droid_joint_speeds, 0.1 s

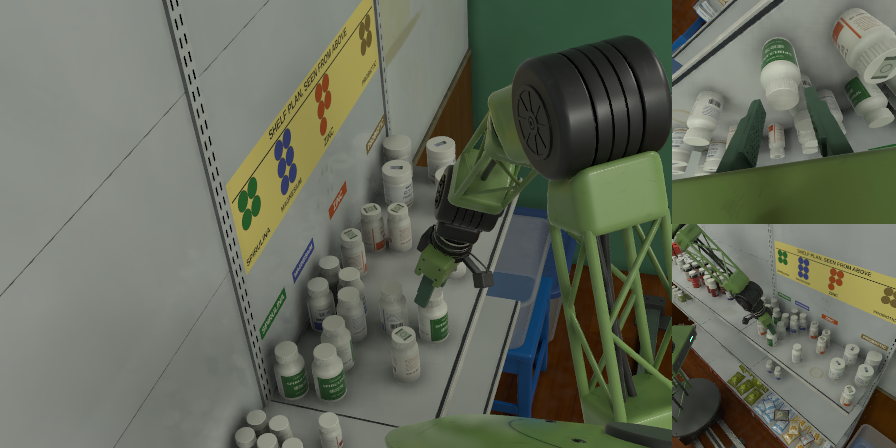R joints 7 20 121 29 25 -63, 730 -26 98, 29 18 -94, -52 85 0, 48. Torso joints 616. Base. Camera -299 449 1145, 75 -24 -61, -38 -92 -11

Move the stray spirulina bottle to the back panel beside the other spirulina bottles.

[0.00, 0.04, 0.04, 0.10, -0.07, -0.11, 0.54, 0.001, 0.000, 0.000, 0.00]
